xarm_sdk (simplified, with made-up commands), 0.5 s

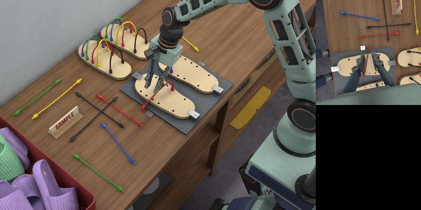R 526 83 116, 9 29 -95, 98 14 14, 24. Base. Camera -46 761 1191, 38 -46 -80, -77 -63 0
arm.set_servo_cartesian([525.6, 83.2, 116.4, 171.7, -15.7, 100.5])
arm.set_gripper_position(151)
base.move(0.0, 0.0, 0.0)

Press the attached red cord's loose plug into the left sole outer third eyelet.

arm.set_servo_cartesian([535.7, 115.1, 77.0, 180.0, -16.0, 71.5])
base.move(-0.1, 0.0, 0.0)
